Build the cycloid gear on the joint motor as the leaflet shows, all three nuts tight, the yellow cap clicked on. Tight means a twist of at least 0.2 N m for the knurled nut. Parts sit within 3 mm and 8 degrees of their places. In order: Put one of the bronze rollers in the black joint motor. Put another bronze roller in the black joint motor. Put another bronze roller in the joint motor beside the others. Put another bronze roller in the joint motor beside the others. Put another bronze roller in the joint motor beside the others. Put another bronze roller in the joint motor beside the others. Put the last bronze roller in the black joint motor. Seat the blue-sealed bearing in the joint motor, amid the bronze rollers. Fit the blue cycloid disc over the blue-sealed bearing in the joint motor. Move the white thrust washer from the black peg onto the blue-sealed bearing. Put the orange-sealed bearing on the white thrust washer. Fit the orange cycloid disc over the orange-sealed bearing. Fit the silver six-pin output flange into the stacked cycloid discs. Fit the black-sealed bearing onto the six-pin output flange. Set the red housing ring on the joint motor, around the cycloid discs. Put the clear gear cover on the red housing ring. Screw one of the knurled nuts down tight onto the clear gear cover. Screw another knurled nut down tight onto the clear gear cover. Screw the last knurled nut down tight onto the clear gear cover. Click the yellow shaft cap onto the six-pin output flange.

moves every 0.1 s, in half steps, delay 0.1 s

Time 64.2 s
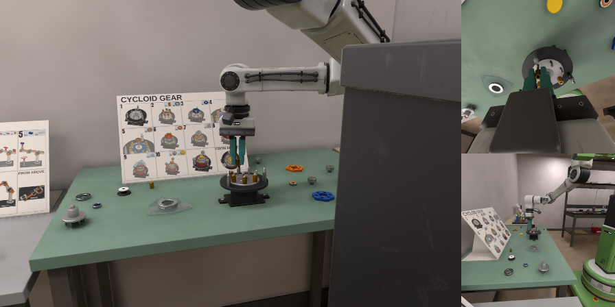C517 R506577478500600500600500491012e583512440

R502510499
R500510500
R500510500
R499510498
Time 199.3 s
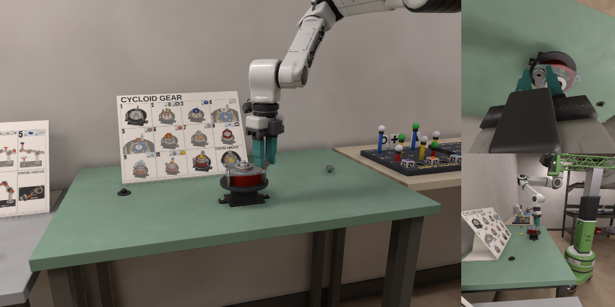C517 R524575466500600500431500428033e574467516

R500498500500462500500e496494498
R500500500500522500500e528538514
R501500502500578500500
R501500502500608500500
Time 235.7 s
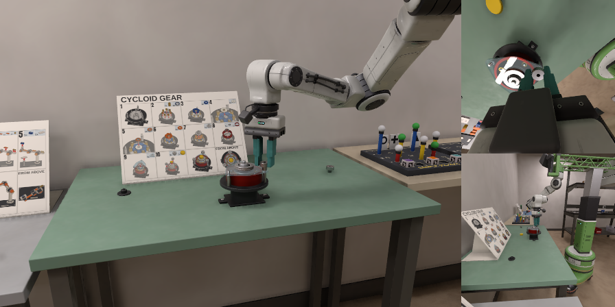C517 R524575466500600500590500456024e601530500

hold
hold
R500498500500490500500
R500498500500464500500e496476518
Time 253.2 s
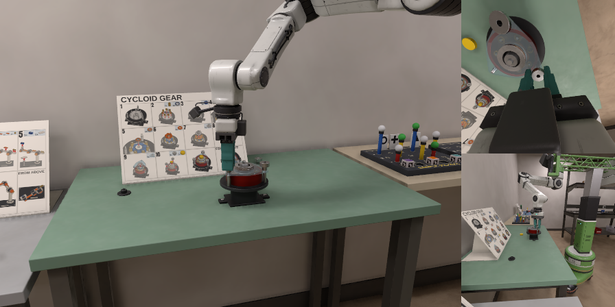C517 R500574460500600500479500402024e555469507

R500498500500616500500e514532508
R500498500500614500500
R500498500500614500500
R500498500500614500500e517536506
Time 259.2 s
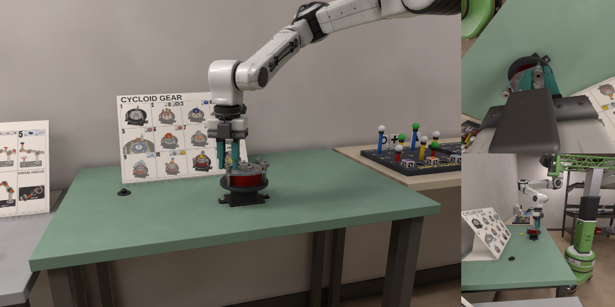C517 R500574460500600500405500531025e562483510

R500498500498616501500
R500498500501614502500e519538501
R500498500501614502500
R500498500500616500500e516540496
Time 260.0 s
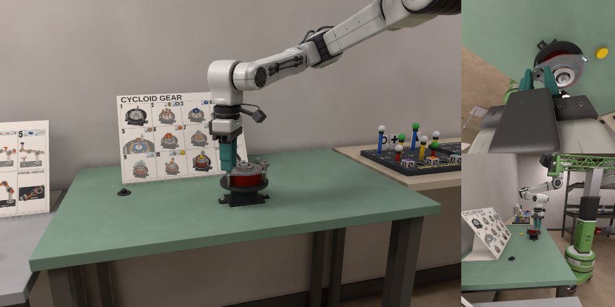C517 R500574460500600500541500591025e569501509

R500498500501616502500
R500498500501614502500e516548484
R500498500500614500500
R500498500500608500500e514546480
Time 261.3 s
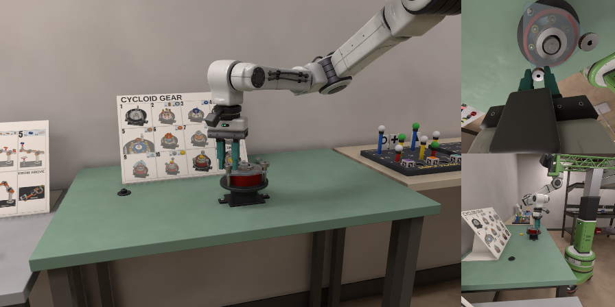C517 R500574460500600500598500479025e574518503

R500498500500412500500e488456520
R500500500500390500500
R502500499500386500500e484446521
R502500499500384500500
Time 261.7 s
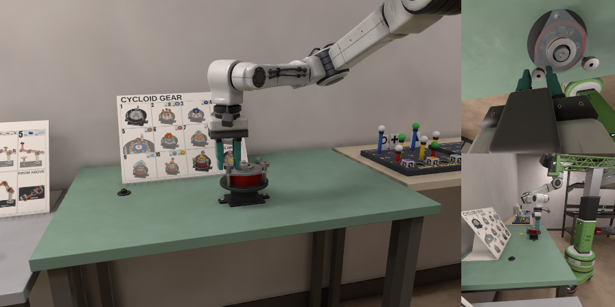C517 R500574460500600500595500531032e572511506

R500498500500384500500e483448514
R500498500499386498500
R500498500499386498500e483450510
R500500500500386500500
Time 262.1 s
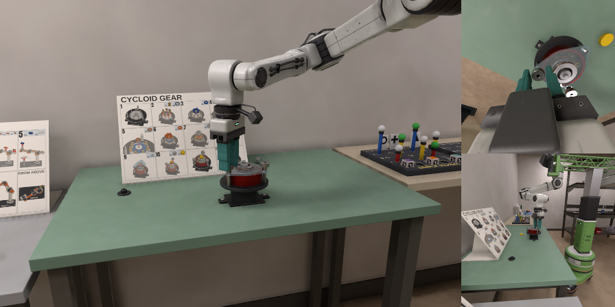C517 R500574460500600500541500591032e569501509

R500500500500384500500e482454505
R500500500500384500500
R500498500500386500500e483454503
R502498499500386500500
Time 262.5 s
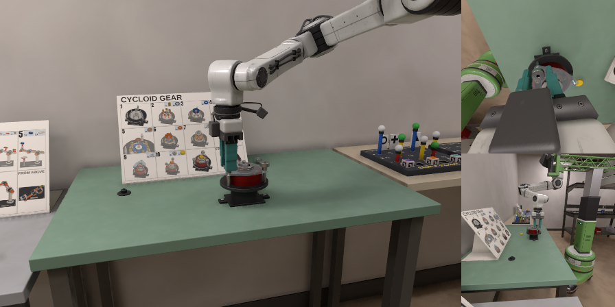C517 R500574460500600500459500591032e565491510

R500498500500384500500
R500500500499384498500e479460496
R500500500500386500500
R500498500500386500500e481458495
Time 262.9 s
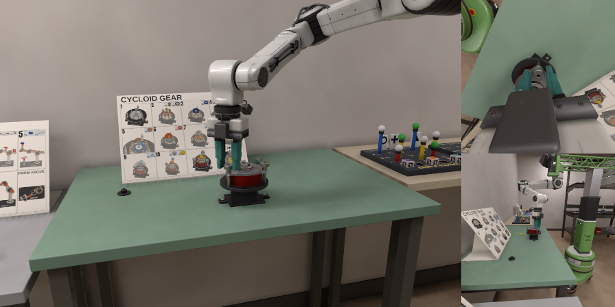C517 R500575460500600500405500531032e561483510

R500498500500386500500
R500498500500386500500
R500500500500384500500e482466492
R500498500500384500500
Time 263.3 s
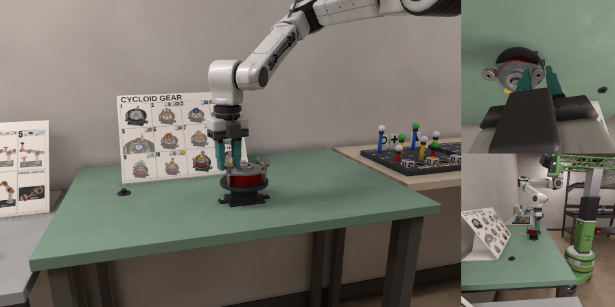C517 R500574460500600500413500451032e558475509

R500498500500386500500e482464489
R502500499500386500500
R500500500500392500468
R500500500500430500500
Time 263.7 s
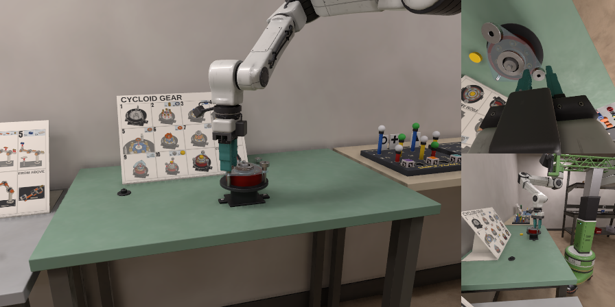C517 R500574460500600500479500402032e554468507

R500498500500480500500e495490496
R500500500500540500500
R500500500500588500500
R500500500500612500500e516528512
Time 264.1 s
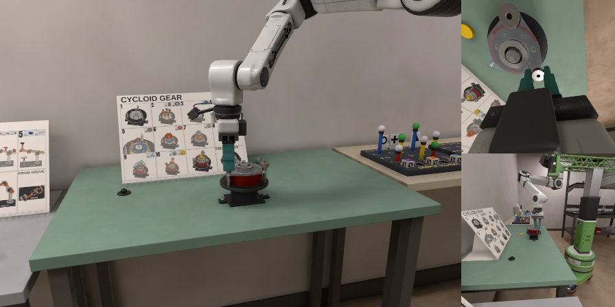C517 R500575460500600500498500400025e554467506

R500500500500616500500
R500500500500616500500
R500500500500614500500e517530509
R500500500500614500500
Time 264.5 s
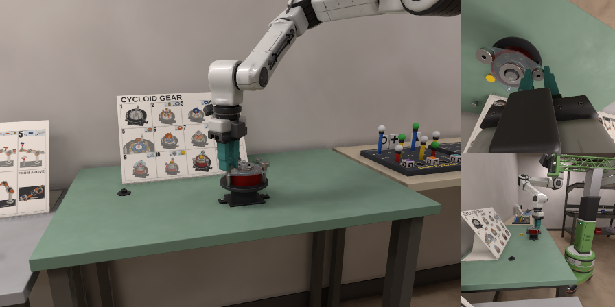C517 R500575460500600500425500434024e557474508

R500500500500616500500
R500500500500616500500e517534506
R500500500500616500500
R500498500500614500500
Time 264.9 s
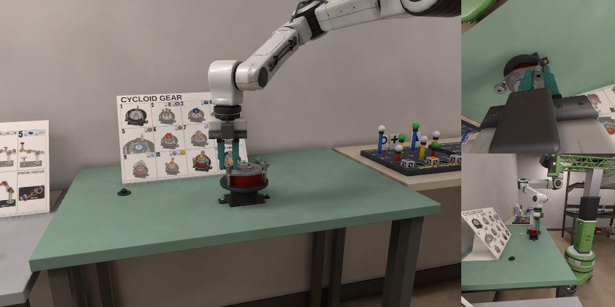C517 R500575460500600500401500511024e561481510

R500498500500614500500e517540502
R500498500500616500500
R500498500500616500500e515538498
R500498500500614500500
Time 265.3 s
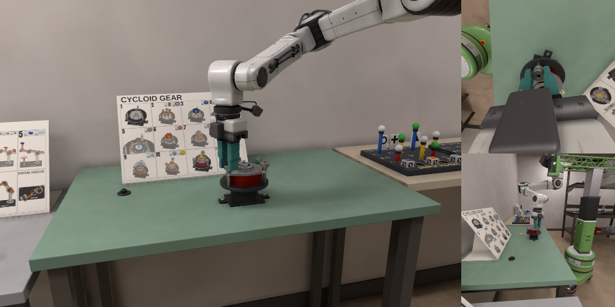C517 R500575460500600500442500581024e564490510

R500498500500614500500
R500498500501616502500e518544495
R500498500501616502500
R500498500500614500500e516544491
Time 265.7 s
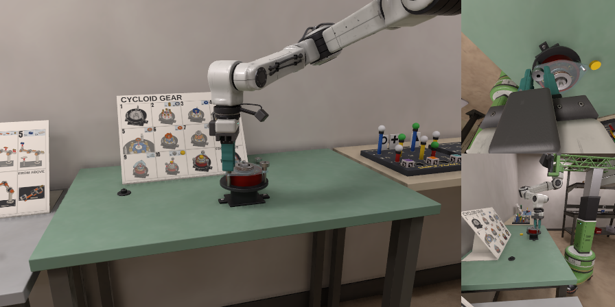C517 R500575460500600500521500598024e568499509

R500498500500614500500
R500498500500616500500e515546487
R500498500500616500500
R500498500500614500500e514548480
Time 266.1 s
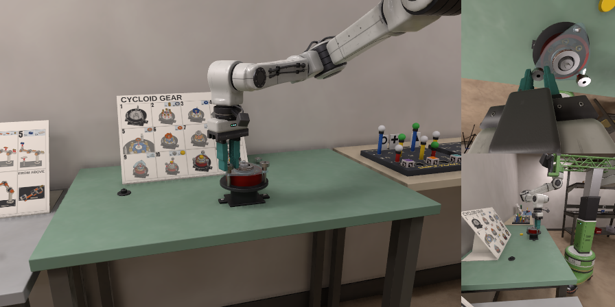C517 R500575460500600500587500549024e571509507

R500498500501608502510
R500498500501570502508
R500498500500520500500
R500498500500460500500e493476511
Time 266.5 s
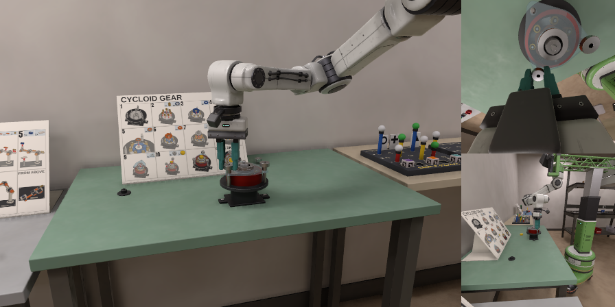C517 R500575460500600500598500481024e574518503

R499500498500412500500
R500500500500388500500e483446523
R502500499500384500500
R502498499500384500500e485446518
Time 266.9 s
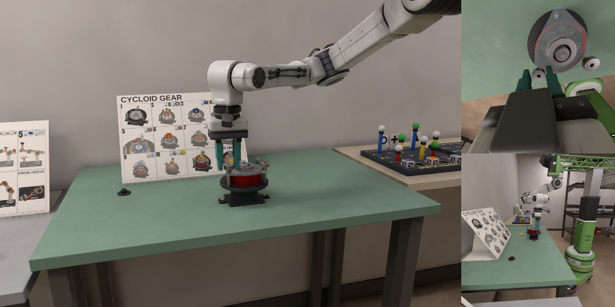C517 R500575460500600500595500531032e572511506

R501498497499386498500
R500498500499386498500e481450511
R500500500500386500500
R500498500500384500500e483452507
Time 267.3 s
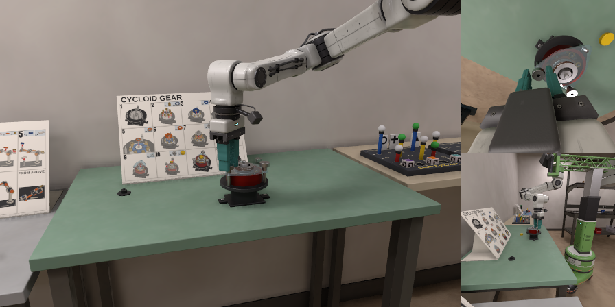C517 R500575460500600500541500591032e568501509

R500500500500384500500
R500500500500386500500e481452504
R500500500500386500500
R500498500499386498500
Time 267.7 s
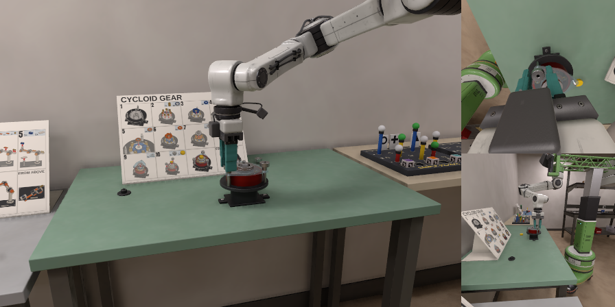C517 R500575460500600500459500591032e565491510

R500498500499386498500e484456500
R500498500500384500500
R500498500500384500500
R500500500500386500500e484460495
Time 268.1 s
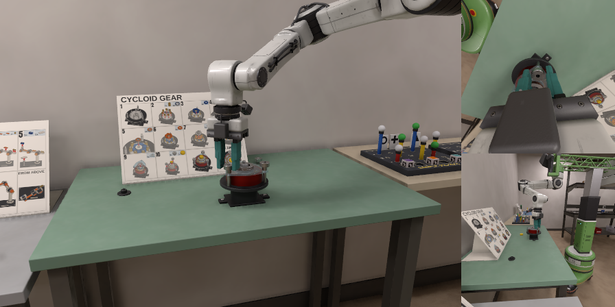C517 R500575460500600500405500531032e561482510

R500500500500386500500
R502498499500384500500
R502498499500384500500e484466493
R500498500500386500500
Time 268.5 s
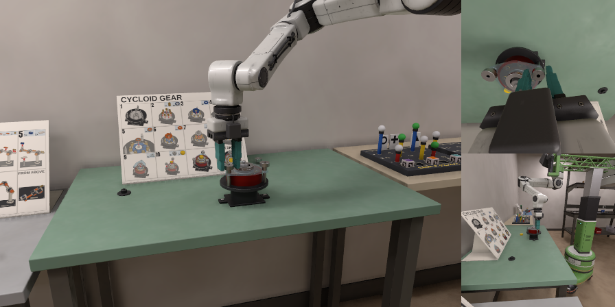C517 R500575460500600500413500450032e558475509

R500500500500386500500e482466489
R500500500500386500500
R500498500500392500467
R500500500500430500500
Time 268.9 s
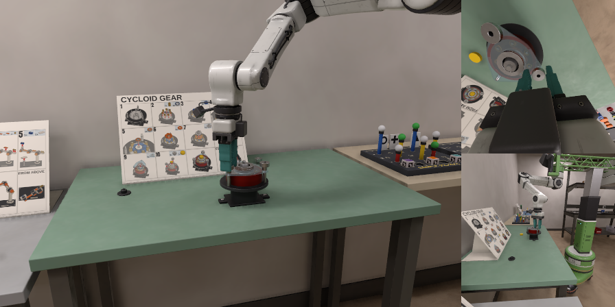C517 R500575460500600500479500402032e554468506

R500500500500472500500
hold
hold
R500500500500500500500
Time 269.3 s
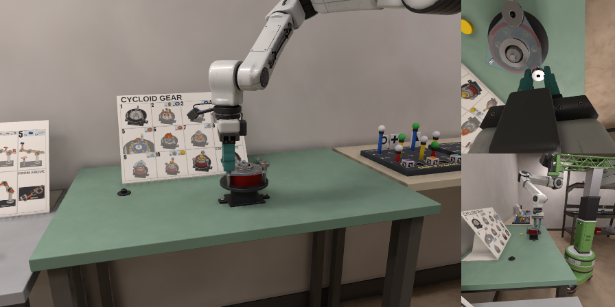C517 R500575460500600500510500401026e553466506

hold
hold
R500500500500546500500e504506502
R500500500500592500500
R500500500500614500500e516526512
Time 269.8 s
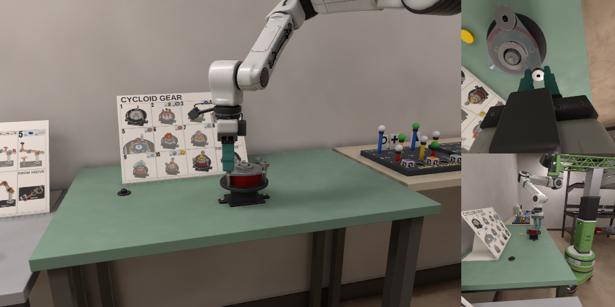C517 R500575460500600500489500401025e553467506

R500500500500616500500
R500500500500616500500
R500500500500616500500e517534509
R500500500500616500500
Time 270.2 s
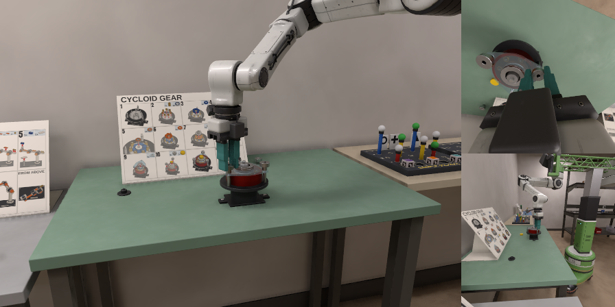C517 R500575460500600500419500442025e557474508

R500500500500614500500e518532508
R500500500500614500500
R500500500500616500500
R500500500501616502500e518540504
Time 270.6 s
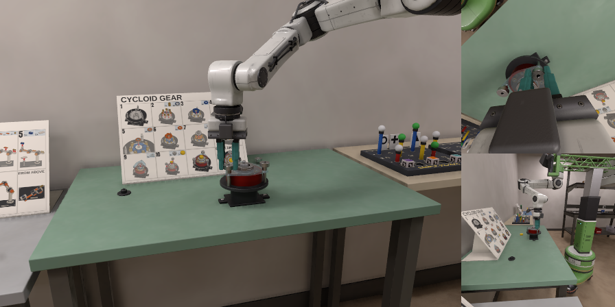C517 R500575460500600500402500521025e560481510

R500500500501614502500
R500500500500614500500e517536502
R500500500500616500500
R500498500500616500500e514540497
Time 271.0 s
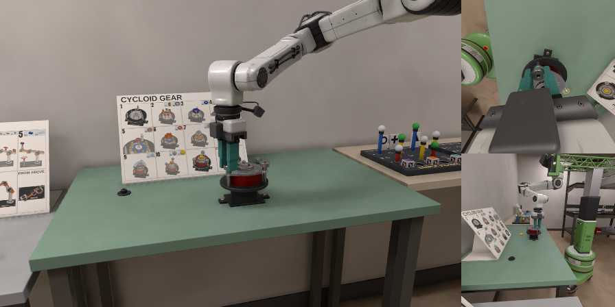C517 R500575460500600500450500587025e564489510

R500498500500616500500
R500498500501616502500e518544495
R500498500501614502500
R500498500500614500500e516544491
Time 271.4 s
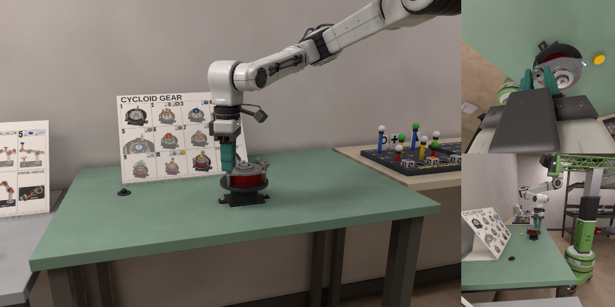C517 R500575460500600500532500595025e568498509

R500498500500616500500
R500498500500616500500e514548485
R500498500501614502500
R500498500501614502500e515548482
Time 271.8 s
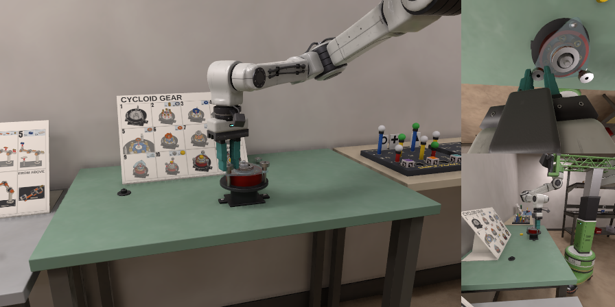C517 R500575460500600500592500540025e571509507

R500498500501608502510
R500498500500570500507
R500498500500522500500
R500498500500460500500e495476512
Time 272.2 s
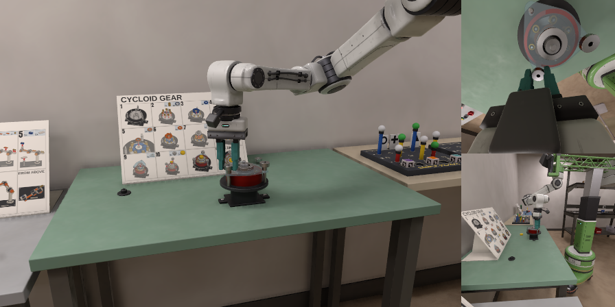C517 R500575460500600500598500480028e574518503

R499500498500412500500
R500500500500388500500e485446522
R502500499500384500500
R502498499500386500500e485446518
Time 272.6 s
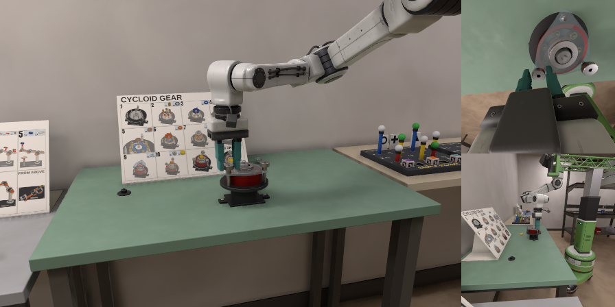C517 R500575460500600501591500541032e572511506

R501500497499386498500
R500500500499384498500e484450512
R500500500499384498500
R500498500500386500500e484450509
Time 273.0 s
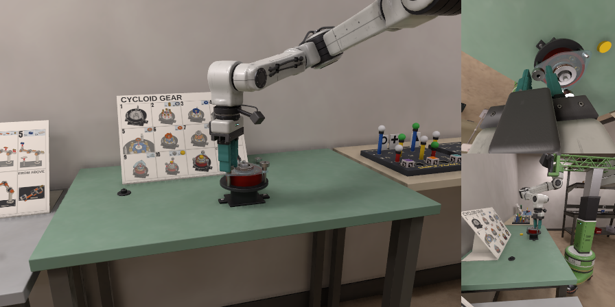C517 R500575460500600501531499595032e568500509

R500498500498386501500
R500498500500386500500
R500500500500386500500e482458501
R500500500500384500500
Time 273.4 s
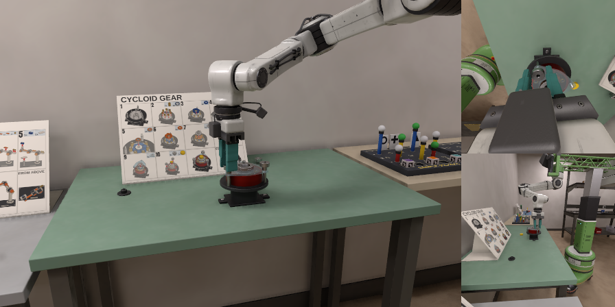C517 R500575460500600500450499587032e565491510

R500498500500384500500
R500498500500386500500e479458496
R500498500500386500500
R500498500500386500500
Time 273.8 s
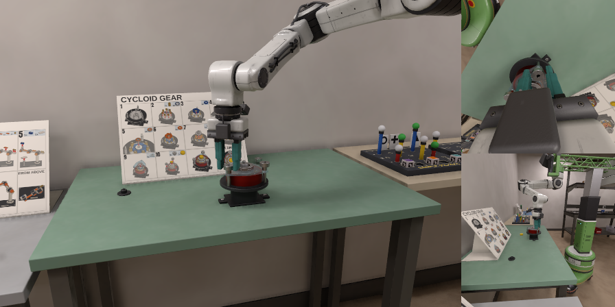C517 R500575460500600500402500521032e561483510

R502500499500384500500e479464491
R500500500500384500500
R500498500500386500500
R501498502500386500500e482464489
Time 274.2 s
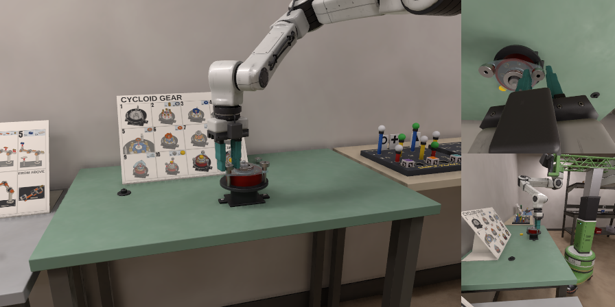C517 R500575460500600500419500441032e557475509

R500498500500384500500
R500500500500384500500
R500500500500394500468e485470490
R500500500500432500500
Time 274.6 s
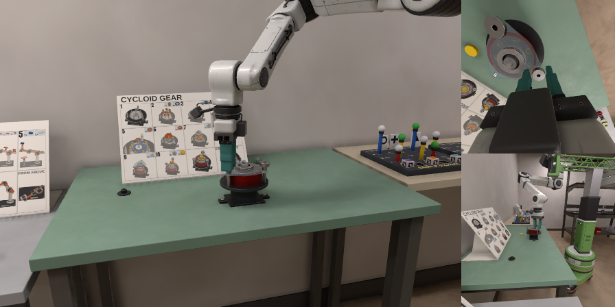C517 R500575460500600500489500401032e554468507

R499498498500480500500
R503502501500540500500
R500500500500588500500
R500500500500610500500e515528510
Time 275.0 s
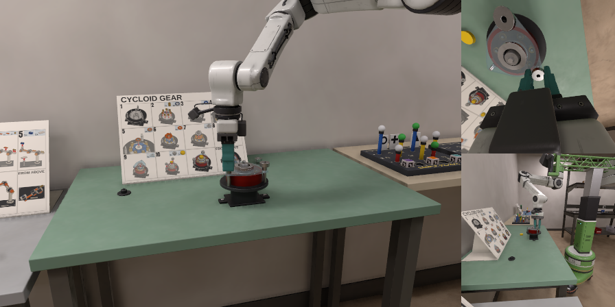C517 R500575460500600500489500401025e553467506

R500500500500616500500
R500500500500616500500
R500500500500616500500e517532509
R500500500500616500500
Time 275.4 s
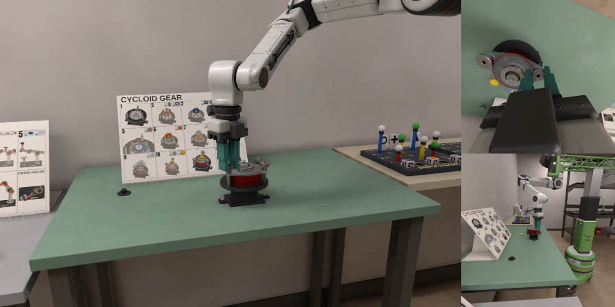C517 R500575460500600500419500441024e557473508

R500500500500616500500
R500500500500616500500e517536506
R500500500500616500500
R500500500500616500500
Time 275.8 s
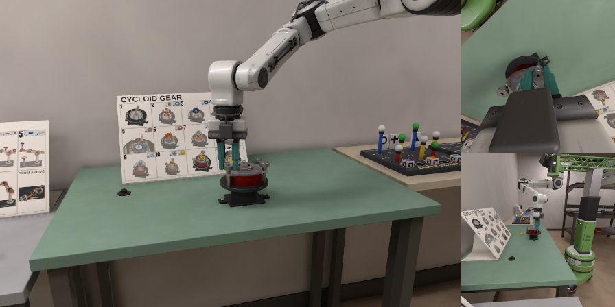C517 R500575460500600500402500521024e560481510

R500500500500616500500e518536504
R500500500500616500500
R500500500500616500500
R500500500500616500500e517544497
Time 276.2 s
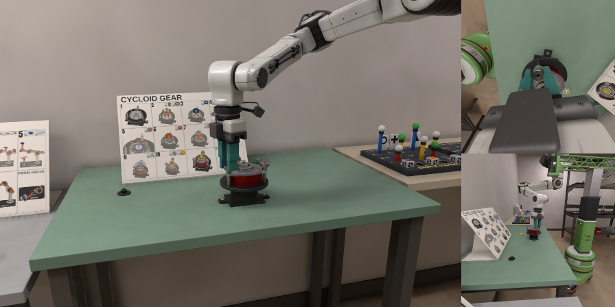C517 R500575460500600500450500587024e564489510

R500500500500612500500
R500500500500586500500
R498500501500558500500
R498500501500542500500e503512498
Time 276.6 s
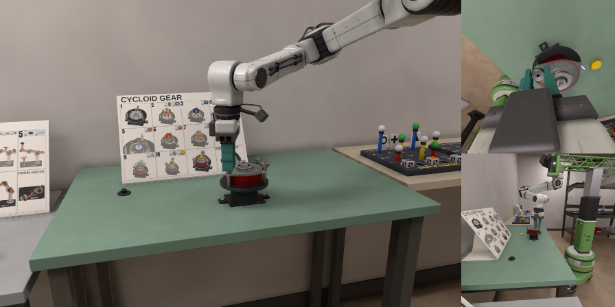C517 R500575460500600500517500599025e567498510

R500500500500540500500
R502500499501538502500
R502500499500544500500
R500500500500568500500e508526493
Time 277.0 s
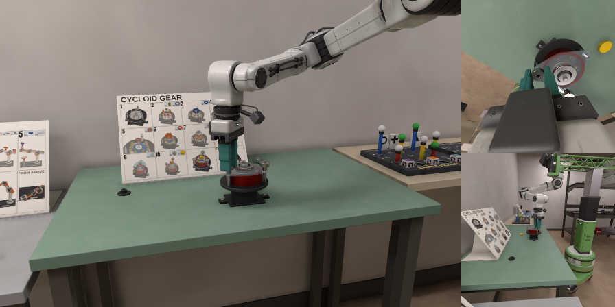C517 R500575460500600500544500590025e569501509

R500500500500596500500
R500500500500614500500e515546487
R502500499500612500500
R500500500500584500500
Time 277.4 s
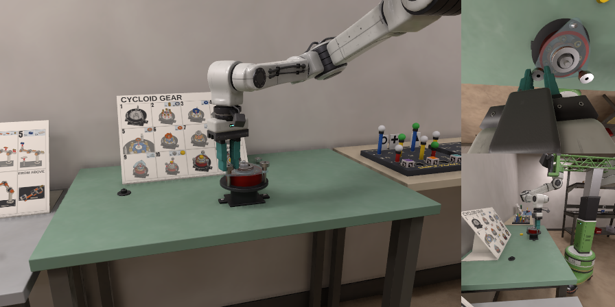C517 R500575460500600500591500541026e571508507

R500500500500556500500
R500500500500542500500e503514494
R501500497500540500500
R501500497500538500500
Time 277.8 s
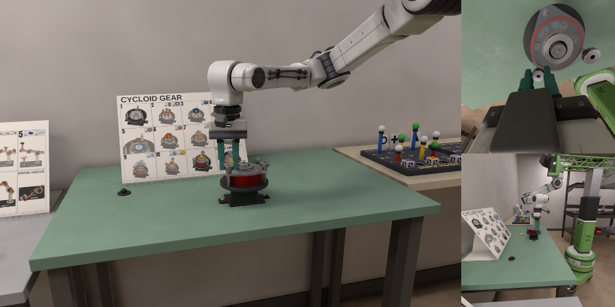C517 R500575460500600500600500500025e573515505

R499500498500536500510
R500500500500524500507
hold
hold
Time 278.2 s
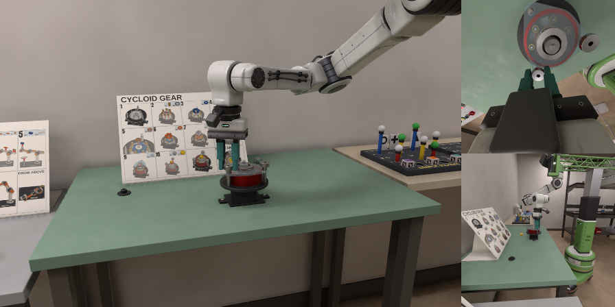C517 R500575460500600500598500480026e574518503

hold
hold
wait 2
R500474500
R502452503500498500512e495474512
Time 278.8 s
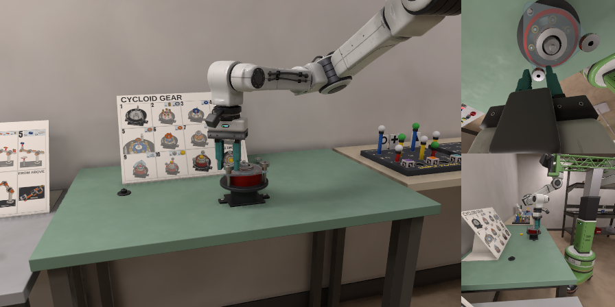C517 R500575460500600500598500479032e574518503

R509446527500488500500e509462525
R517456555500478500500e529460532
R525474578500470500500e548464532
R530492589500464500500e561468530
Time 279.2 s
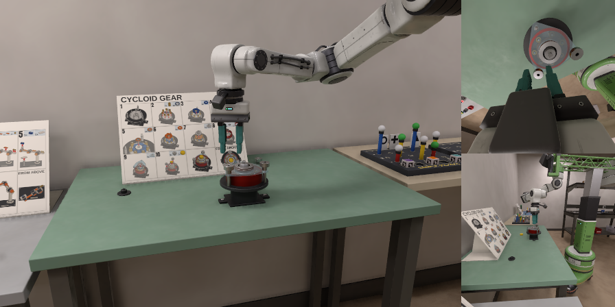C517 R502564468500600500600500490035e577512508

R534504596500460500500e563470526
R535506598502460499500e561470523
R534504596502460499500e555470520
R531504595500462500500e553472516
